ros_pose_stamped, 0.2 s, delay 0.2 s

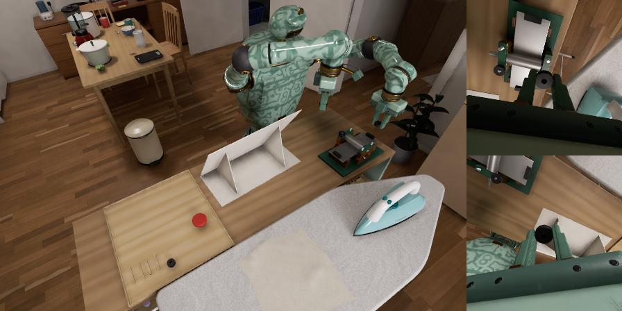R 522 -129 330, 0 0 -100, 64 -76 0, 26. L 620 100 201, -1 -1 -100, 100 4 -1, 25. Base. Camera 1048 -766 889, -62 31 -72, 50 86 -6
right_pose: {position: {x: 0.5218, y: -0.1289, z: 0.3297}, orientation: {x: 0.939, y: 0.343, z: 0.001, w: 0.001}}
right_gripper: {position: 0.0259}
left_pose: {position: {x: 0.6204, y: 0.0998, z: 0.2015}, orientation: {x: -0.691, y: -0.723, z: 0.005, w: 0.000}}
left_gripper: {position: 0.0250}
base: {forward: 0.0000, left: 0.0000, turn_left: 0.000}

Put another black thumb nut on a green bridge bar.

right_pose: {position: {x: 0.5217, y: -0.1288, z: 0.3297}, orientation: {x: 0.939, y: 0.343, z: 0.000, w: 0.001}}
right_gripper: {position: 0.0014}
left_pose: {position: {x: 0.6303, y: 0.0967, z: 0.1426}, orientation: {x: -0.614, y: -0.789, z: 0.003, w: 0.000}}
left_gripper: {position: 0.0015}
